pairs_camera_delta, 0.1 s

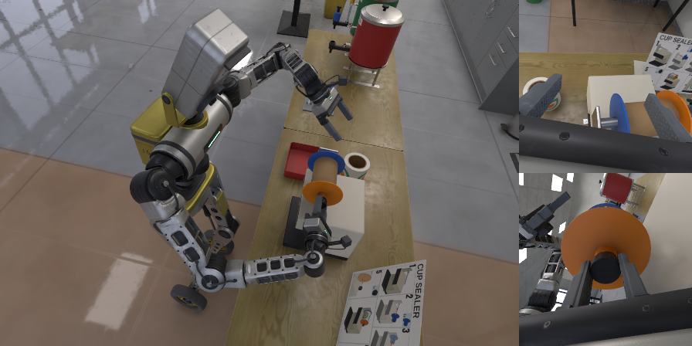R 199 98 989, 22 -75 63, 46 65 61, 34. L 278 -154 1020, 64 72 28, -48 66 -58, 110. Base. Camera 1134, 5 -63 -77

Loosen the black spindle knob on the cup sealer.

R: position x=+0 y=+0 z=+0 rotation rx=-6.0 ry=+21.3 rz=-18.0 grip=-10 | L: position x=+0 y=+0 z=+0 | base forward=+0 left=+0 turn_left=+0.0
